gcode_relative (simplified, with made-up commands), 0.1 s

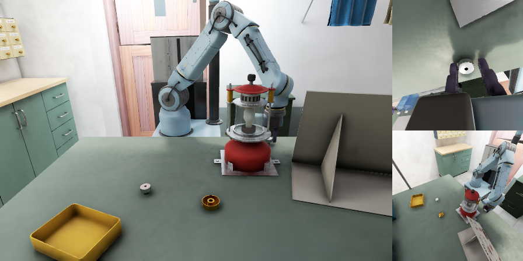R 347 392 22, 0 1 -100, -21 -98 -1, 35. Base. Camera 1184 180 405, -92 -7 -39, -6 100 -3

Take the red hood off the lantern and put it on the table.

G91 G1 X0.6 Y0.2 Z14.0
